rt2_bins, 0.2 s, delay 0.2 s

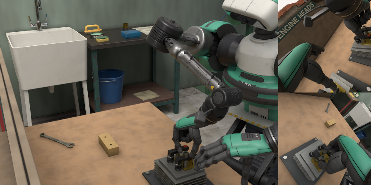R 441 17 913, 1 0 -100, 20 -98 0, 13, tips 15 27 124, 15 67 125, 7 43 68, -10 41 60, -22 40 54. L 503 189 965, 24 -26 -94, -57 75 -35, 96, tips 15 12 123, 21 -106 124, 4 -106 125, -13 -107 122, -28 -104 102. Base. Camera 1060 577 1441, -58 -72 -38, -78 63 -2

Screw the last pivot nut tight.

0 130 128 128 128 128 198 219 128 128 128 128 128 128 128 128 128 128 128 128 127 128 129 128 128 128 128 128 128 0 128 128 128 128 128 128 128 128 128 128 128 128 128 128 128 128 128 128
